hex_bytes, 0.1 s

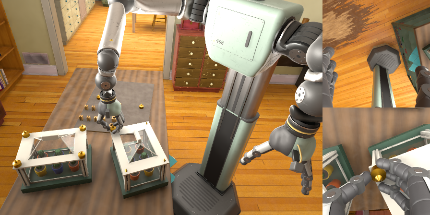R -166 680 718, 3 100 0, 100 -3 7, 20, tips 0 -16 143, 23 9 143, 0 21 147, -23 9 144. L 321 470 364, 1 100 0, -91 0 41, 126, tips 0 76 145, 23 -74 147, 0 -74 147, -23 -74 147. Base. Camera 847, 4 61 79, 100 -6 0

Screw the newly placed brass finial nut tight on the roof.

8008008007E97E8962F65800800800800800800800800800800800800800800800800800800000800800800800800800800800800800800800800800800
